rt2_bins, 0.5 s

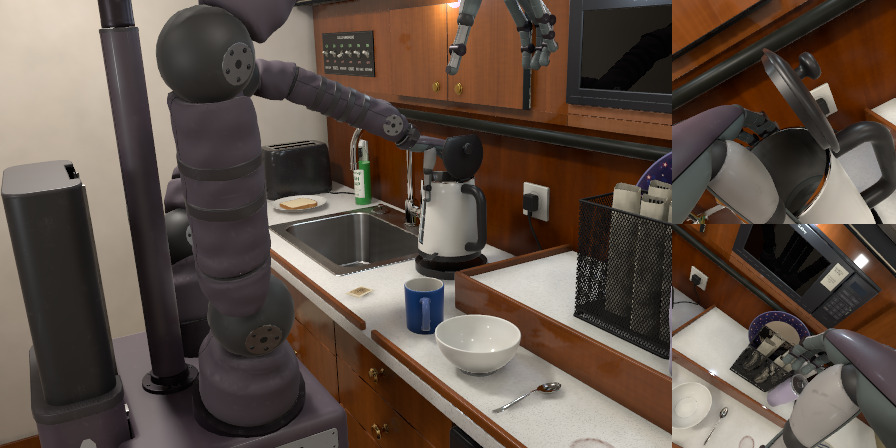R 434 -226 470, 0 0 -100, 100 0 0, 114, tips 15 -24 137, 21 109 141, 4 109 141, -13 110 136, -28 111 118. L 735 314 143, 23 -18 -96, -97 -4 -23, 114, tips 15 24 138, 21 -109 140, 4 -109 140, -13 -105 137, -27 -103 121. Camera -158 -970 526, 40 87 -29, 90 -43 -6

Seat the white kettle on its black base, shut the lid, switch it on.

0 128 128 128 128 128 128 0 128 128 128 128 128 128 128 128 128 128 128 128 128 128 128 130 130 115 127 129 128 26 128 128 128 128 128 128 128 128 128 128 128 128 128 128 128
